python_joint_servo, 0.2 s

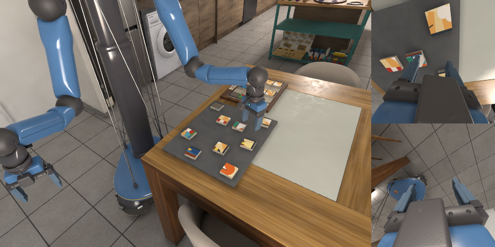R joints 33 16 99 0 -115 -33, 445 -457 855, 0 0 -100, 0 -100 0, 94. L joints 17 21 85 0 -106 74, 537 359 820, 0 0 -100, 100 2 0, 66. Torso joints 653. Base. Camera 1068 -208 1452, -69 33 -64, 49 87 -8
right.servo_j([0.584, 0.275, 1.729, -0.001, -2.005, -0.584])
right.gripper.move(0.094)
left.servo_j([0.301, 0.365, 1.483, -0.004, -1.850, 1.287])
left.gripper.move(0.066)
torso.move(0.653)
base.move(0.000, 0.000, 0.000)

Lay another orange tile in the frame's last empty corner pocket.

left.servo_j([0.209, 0.441, 1.354, 0.001, -1.791, 1.661])
